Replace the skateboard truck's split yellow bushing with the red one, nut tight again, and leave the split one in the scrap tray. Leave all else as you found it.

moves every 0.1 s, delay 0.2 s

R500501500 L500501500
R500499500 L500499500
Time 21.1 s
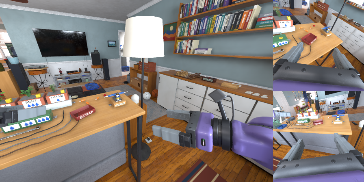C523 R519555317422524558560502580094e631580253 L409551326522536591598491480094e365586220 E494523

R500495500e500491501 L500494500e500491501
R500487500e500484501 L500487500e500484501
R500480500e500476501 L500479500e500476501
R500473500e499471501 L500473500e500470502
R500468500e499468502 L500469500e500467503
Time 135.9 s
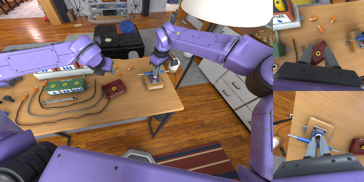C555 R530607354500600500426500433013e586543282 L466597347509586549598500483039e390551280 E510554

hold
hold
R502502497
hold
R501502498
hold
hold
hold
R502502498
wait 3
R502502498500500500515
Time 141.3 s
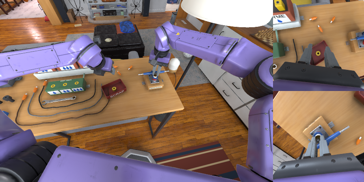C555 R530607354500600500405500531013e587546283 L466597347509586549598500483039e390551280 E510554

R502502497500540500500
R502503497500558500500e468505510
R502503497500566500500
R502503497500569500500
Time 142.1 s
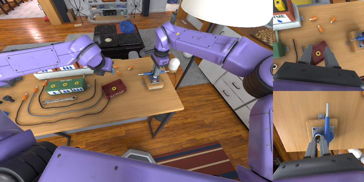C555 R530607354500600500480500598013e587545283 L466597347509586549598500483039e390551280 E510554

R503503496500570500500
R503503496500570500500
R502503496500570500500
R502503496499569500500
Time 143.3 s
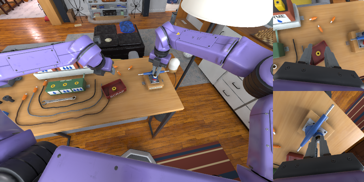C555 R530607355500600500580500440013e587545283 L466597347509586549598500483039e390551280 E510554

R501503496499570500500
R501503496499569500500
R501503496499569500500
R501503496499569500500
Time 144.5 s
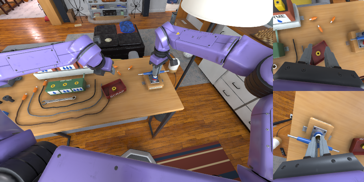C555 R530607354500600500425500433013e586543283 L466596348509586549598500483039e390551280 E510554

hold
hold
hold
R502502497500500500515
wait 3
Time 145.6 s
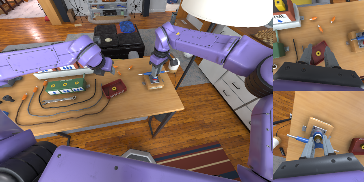C555 R530607354500600500428500431028e586543282 L466596347509586549598500483039e390551280 E510554

R503502498500433499500
R504502497500432499500
R504502497500431499500
R504502497500431500500
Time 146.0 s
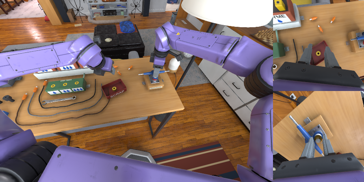C555 R530608354500600500488500401028e587544283 L466596347509586549598500483039e390551280 E510554

R503502497500431500500
R503502497500431500500
R503502497500430500500
R503502497500430500500
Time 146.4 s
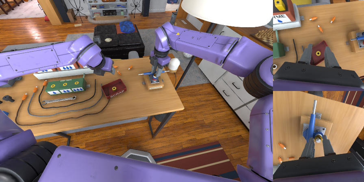C555 R530608354500600500563500422028e587545283 L466596347509586549598500483039e390551280 E510554

R503501497500431500500
R504501497500431500500
R504502498500431500500
R504502498500431500500
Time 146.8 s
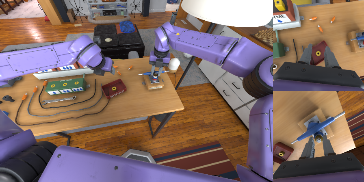C555 R530608354500600500600500492028e587545283 L466596347509586549598500483039e390551280 E510554

R503502497500431500500
R503502497500430500500
R503502497500430500500
R503502497500431500500
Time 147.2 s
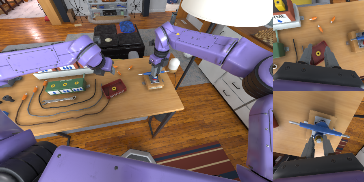C555 R530608354500600500575500566028e587545283 L466596347509586549598500483039e390551280 E510554

R503502497500431500500
R503502497500431500500
R504502497500430500500
R503502497500431500500
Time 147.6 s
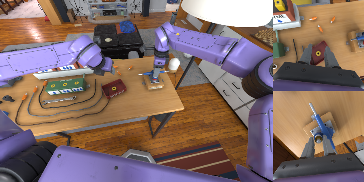C555 R530608354500600500504500600028e587546283 L466596347509586549598500483039e390551280 E510554

R503502496500431500500
R503502496500431500500
R503502496500435500500
R503502497500455500500
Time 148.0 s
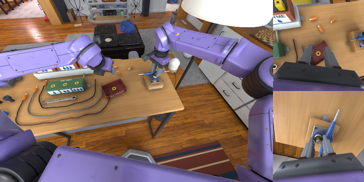C555 R530608354500600500431500573028e587546283 L466596347509586549598500483039e390551280 E510554

R503502497500476500500
hold
hold
hold
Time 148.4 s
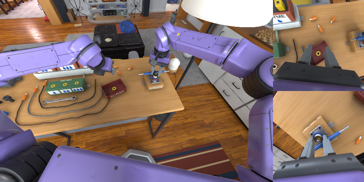C555 R530608354500600500405500531028e588546283 L466596347509586549598500483039e390551280 E510554

R504502497500501499472
hold
hold
R503502497500500500500
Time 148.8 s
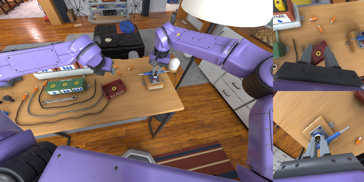C555 R530608354500600500405500530013e588546283 L466596347509586549598500483039e390551280 E510554

hold
R503502497500514500500
R503502497500535500500
R503502497500554500500
R503502497500564500500e468505510
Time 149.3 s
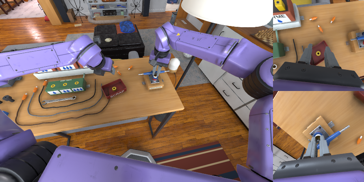C555 R530608354500600500407500538013e588546283 L466596347509586549598500483039e390551280 E510554

R503502497500567500500
R503502497500568500500
R503502497500568500500
R503502496500568500500
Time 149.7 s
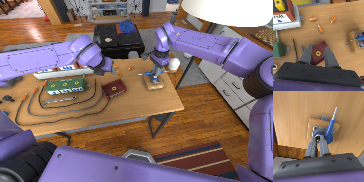C555 R530608354500600500455500589013e587545283 L466596347509587549598500483039e390551280 E510554

R503502496500568500500
R503502496500569500500
R503502496500569500500
R503502496500569500500
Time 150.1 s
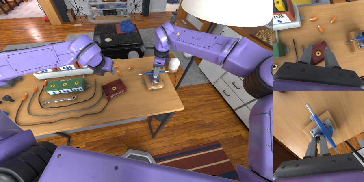C555 R530608354500600500531500595013e587545283 L466596347509587549598500483039e390551280 E510554

R503502496500568500500
R503502495500568500500
R503502495500568500500
R503502495499568500500e469506510
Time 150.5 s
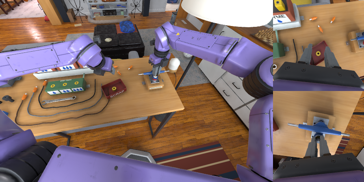C555 R530608354500600500590499544013e587545283 L466596347509587549598500483039e390551280 E510554

R503502495499568500500e468505510
R502502495499569500500
R502502495500569500500
R502502495500568500500
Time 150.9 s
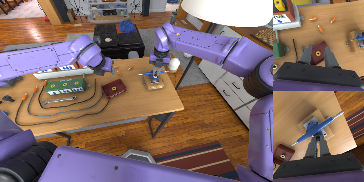C555 R530608355500600500595500467013e587545283 L466596347509587549598500483039e390551280 E510554

R502502495500559500500
R502502495499546500500
R502502495499535500500
R502502496500528500500
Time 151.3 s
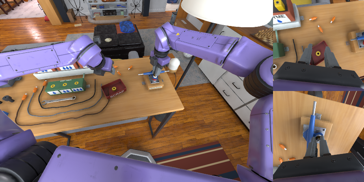C555 R530608354501600500547500412013e586544283 L466597347509587549598500483039e390551280 E510554

R502502496500526500500
R502502496500525500500
R502502496500525500500
R502502496500525500500
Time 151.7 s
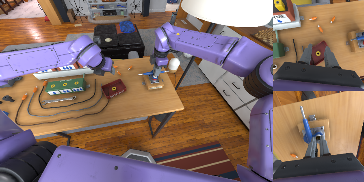C555 R530608354501600500515500401013e586544283 L466597347509587549598500483039e390551280 E510554

R501502496500525500500
R501502496500526501500
R501502496500526501500
R502502496499526501500
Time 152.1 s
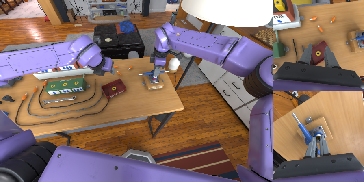C555 R530608354501600500486500401013e586544283 L466597347509587549598500483039e390551280 E510554

R502502497500500500500 L499501498
hold
hold
L502500498
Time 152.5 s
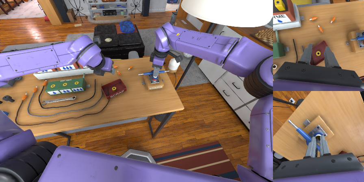C555 R530608354500600500469500405013e587545283 L465597347509587549598500483039e390551280 E510554

hold
R503502497500499500515
hold
hold
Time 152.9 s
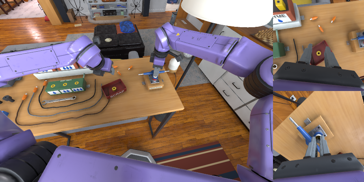C555 R530608354500600501474501403013e587545283 L465597347509586549598500483039e390551280 E510554

R504495497 L491501495498493497500
R504486497 L472502489493482492503
R512477493502493499500 L450503481489470486500
R523472487506483498500 L434504476485461483503
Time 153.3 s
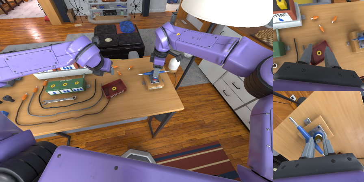C555 R530607354500600500475500403028e587544283 L463597347508587549599498486039e389551279 E510554

R540476479510469496500 L425506472484455482500
R556485473513456494500 L423506471483452483500
R567495468515448490500 L423506470483450485500
R572499466515445487500 L423506470482449487503
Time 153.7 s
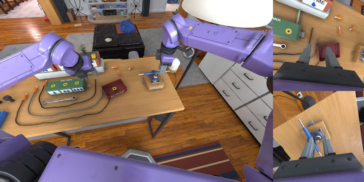C555 R538598351502600508498508400028e594539277 L441598340507592538593480531044e380563267 E510554

R572500465515444484500 L422506470483448490500
R572499465514445481500 L421506470483448492500
R571499466514447478500 L420505470484448494500
R570499467513450476500 L421505469484447495503
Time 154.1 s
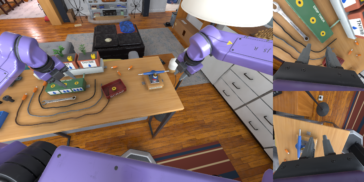C555 R560597340504596528559520422028e616538259 L414600331504597522556479580047e375580253 E510554

R562500470511457477500 L427510471485451497500
R552500475509465480500 L437520474487458499500
R537500482506477486500 L455529481491470501500
L474533489
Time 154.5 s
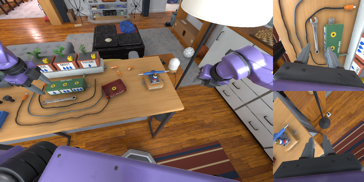C555 R580597330507589546595509469028e633547236 L389603322502600507501493600050e374586244 E510554

R513500495500496496500 L490528495497493501500
R508501497 L498516498499498501500
hold
hold
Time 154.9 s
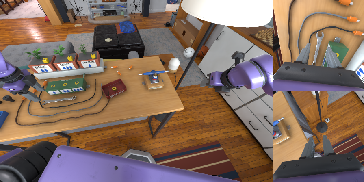C555 R586597327507586550599501484028e637555226 L380613319501600500480500598050e375590238 E510554

L502499497
R505500497
hold
hold
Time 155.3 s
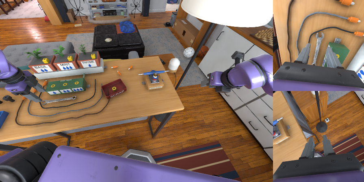C555 R586597327507587550599500484028e637554226 L379614319500600500480500598050e375590238 E510554

R506500497 L500499497
R508500497
L500499497
R507500497
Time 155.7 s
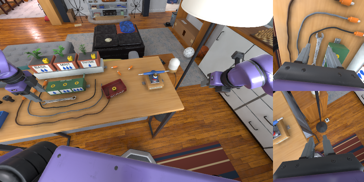C555 R586597327508587549599500484028e637554226 L379614319500600500480500598050e375590238 E510554

hold
hold
L510506499500500500493
L519513501500501500480
L529521504e500502512
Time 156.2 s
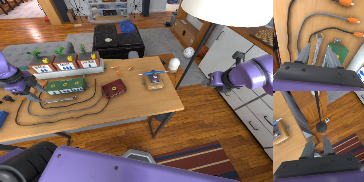C555 R587597327508587549599500484028e637555226 L379614319500600500480500598050e375590238 E510554

L533526505e501505514
L527528503500501499500e501505512
R505500497 L518528501e502507510
L509525499
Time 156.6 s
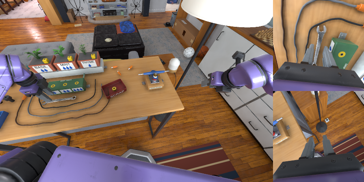C555 R587597327508587549599500484028e637555226 L388621321499600500481500598030e375592239 E510554

L504520498
L502512498
L502506497
hold
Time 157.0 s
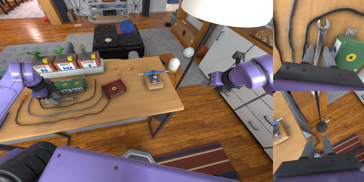C555 R587597327508587549599500484028e637555226 L390629322500600500481500598030e376595239 E510554

L502500497500500500470
hold
hold
hold
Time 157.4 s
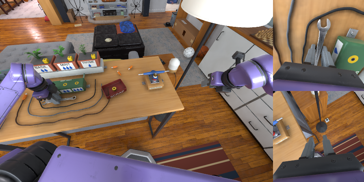C555 R587597327508587549599500484028e637555226 L390630322500600500481500598014e377596238 E510554

L501497498
L501484498
L501467498
L502448498
L505435498500501500500
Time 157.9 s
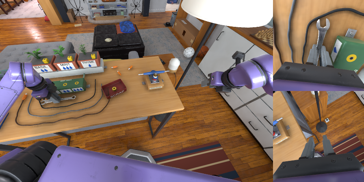C555 R587597327508587549599500484028e637555226 L390628322500600500481500598014e377595238 E510554

L520435498500506500500
L538444500500513500500
L557464501499520500500
L569482503499525500500
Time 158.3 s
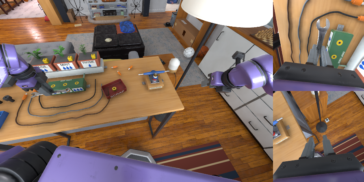C555 R587597327508587549599500484028e637555226 L393608322500600501484499599014e375587243 E510554

L575494503500527500500
L577498503500528499500
L579499502500528499500
L580500502500527498500
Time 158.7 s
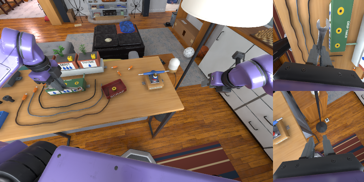C555 R587597327508587549599500484028e637555226 L415601323499600500512500599014e375578254 E510554

L581501503500527498500
L581501504500527498500
L582501504501528498500e532469545
L582500504501528498500e536475545
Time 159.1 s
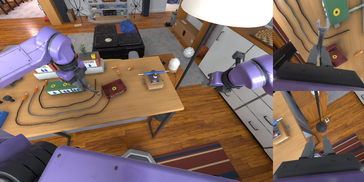C555 R587597327508587549599500484028e637555226 L440601324499600499543501590014e380563267 E510554

L582500504500528498500
L581500504500528498500
L581501504500528498500
L581501504500528498500
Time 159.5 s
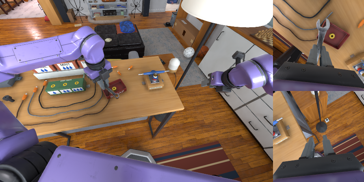C555 R587597327508587549599500484028e637555226 L466601326499600500569501572014e394550284 E510554

L581501504500527499500
L581500504501527499500
L580500504501528499500
L580500504501528498500
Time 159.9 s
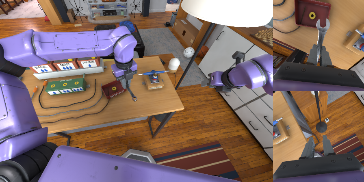C555 R587597327508587549599500484028e637554226 L492601327499600499589501546014e415543298 E510554

L578501505500527498500
L573502504500525498500
L559506504501520499500
L544512503501515499500
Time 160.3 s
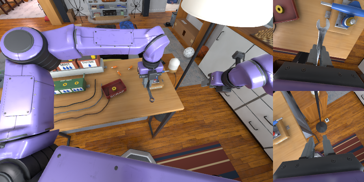C555 R587597327508587549599500484028e637554226 L517601328499600499599501516014e439541305 E510554

L526518502
L512521502
L504517502
hold
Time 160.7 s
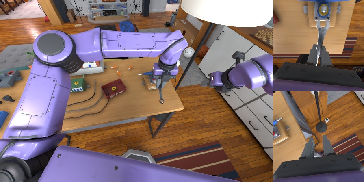C555 R587597327508587549599501484028e637554226 L531605329500600500600500499014e454544306 E510554

hold
hold
hold
hold
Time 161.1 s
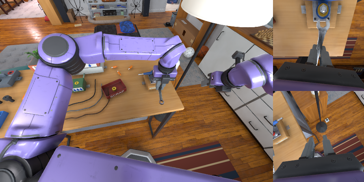C555 R587597327508587549599500484028e637554226 L531608330500600500600500499014e455546306 E510554

hold
L502500499500501500500
L502500500
hold
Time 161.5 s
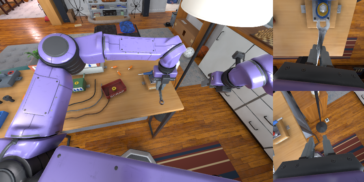C555 R587597327507587549599501484028e637555226 L531608329500600500600500499014e455546307 E510554

hold
hold
L502501501
L501501503
L501501505
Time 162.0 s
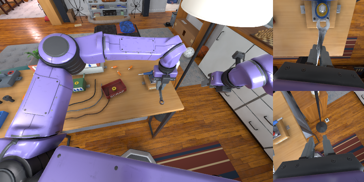C555 R587597327508587549599500484028e637555226 L532608330500600500600500498014e455546307 E510554

L500501506
L500501505
L500501505
L500500505
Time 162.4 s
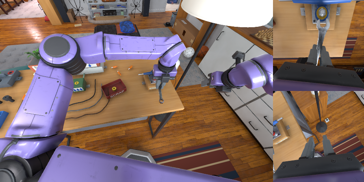C555 R587597327508587549599500484028e637554226 L532608331500600500600500499014e456546307 E510554

L500500506
L500500506
L499500507
L499501509
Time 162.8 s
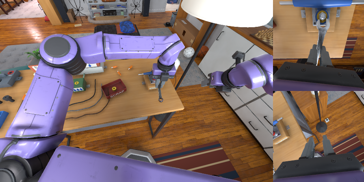C555 R587597327508587550599500484028e637555226 L531608333500600499600500499014e456546307 E510554

L499501511
L499501512502499500500
L498501512
R498502504 L499502503500500500500
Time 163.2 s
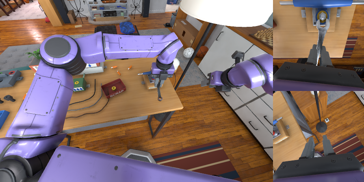C555 R586597328507586550599501484028e635554229 L529608335500600498600500499014e454547309 E510554

L498502503501501499500
R495503505
hold
hold
